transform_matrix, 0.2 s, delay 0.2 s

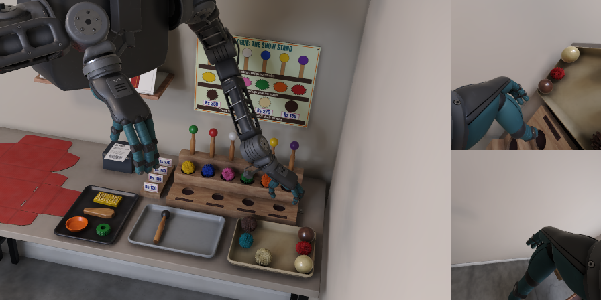R 422 -200 668, 0 0 -100, 100 0 0, 96, tips 15 -12 123, 21 106 124, 4 106 125, -13 107 122. L 249 502 126, -12 27 -95, -88 -47 -2, 59, tips 15 -10 124, 24 -84 125, 6 -84 125, -10 -40 66. Base. Camera 1092 -641 1170, -60 60 -53, 68 73 7
right matrix: 0.000 1.000 0.000 0.422 1.000 0.000 0.000 -0.200 0.000 0.000 -1.000 0.668; gripper: 0.096; thumb: 0.015 -0.012 0.123; index: 0.021 0.106 0.124; middle: 0.004 0.106 0.125; ring: -0.013 0.107 0.122
left matrix: 0.454 -0.883 -0.122 0.249 -0.840 -0.469 0.272 0.502 -0.298 -0.021 -0.954 0.126; gripper: 0.059; thumb: 0.015 -0.010 0.124; index: 0.024 -0.084 0.125; middle: 0.006 -0.084 0.125; ring: -0.010 -0.040 0.066
base: 0.000 0.000 0.000

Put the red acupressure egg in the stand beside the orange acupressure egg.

right matrix: 0.000 1.000 -0.001 0.422 1.000 0.000 0.000 -0.201 0.000 -0.001 -1.000 0.668
left matrix: 0.177 -0.982 -0.061 0.340 -0.918 -0.187 0.350 0.463 -0.355 -0.006 -0.935 0.113; index: 0.024 -0.083 0.125; middle: 0.006 -0.083 0.125
